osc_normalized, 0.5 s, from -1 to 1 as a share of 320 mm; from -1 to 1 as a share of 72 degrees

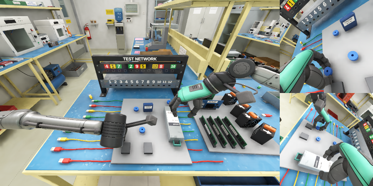R 435 -168 114, -1 -1 -100, 24 97 -1, 38, tips 15 20 124, 23 73 126, 6 73 125, -10 40 66, -22 39 60. L 398 77 25, -1 1 -100, -96 -29 1, 24, tips 16 -27 124, 24 -67 125, 6 -66 125, -9 -40 66, -21 -39 60. Base. Camera 159 0 433, 79 0 -61, 0 -100 0

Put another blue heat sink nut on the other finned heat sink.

[-0.041, 0.380, -0.072, 0.004, 0.002, 0.453, 0.21, 0.000, 0.000, 0.000, 0.000, 0.000, 0.000, 0.000, 0.000, 0.000, 0.000, 0.000, 0.000, 0.000, 0.000, 0.000, 0.027, 0.096, 0.137, 0.000, 0.000, 0.000, 0.87, 0.001, -0.018, -0.005, -0.003, 0.010, -0.002, 0.000, 0.014, -0.005, 0.000, 0.000, 0.000, -0.001, 0.000, -0.004, 0.000, 0.000, 0.000]
